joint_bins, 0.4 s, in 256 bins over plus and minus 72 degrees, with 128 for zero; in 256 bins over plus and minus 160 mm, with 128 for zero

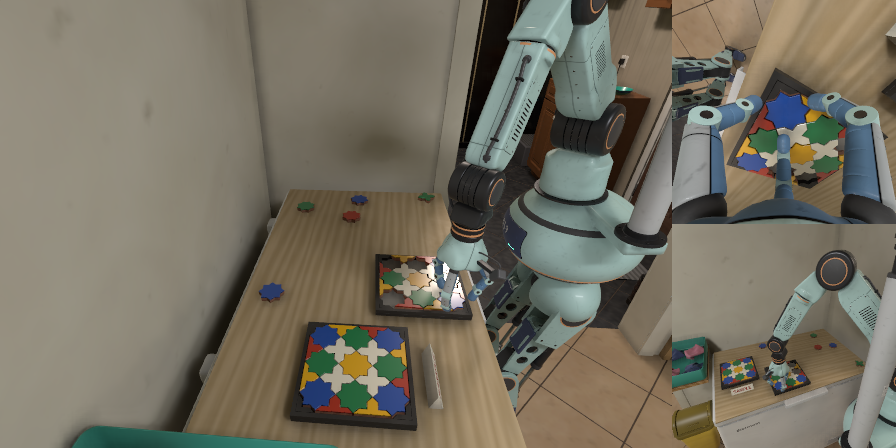R joints -43 34 116 -6 27 49, 320 308 52, 0 0 -100, 100 -1 0, 59, tips 0 -36 147, 34 19 146, -33 18 146. Torso joints 320. Base. Camera 517 914 591, 7 -85 -52, -100 -8 -1

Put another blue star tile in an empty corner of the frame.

137 124 132 129 128 120 123 128 126 128 129 129 128 127 129 128 128 128 128 128
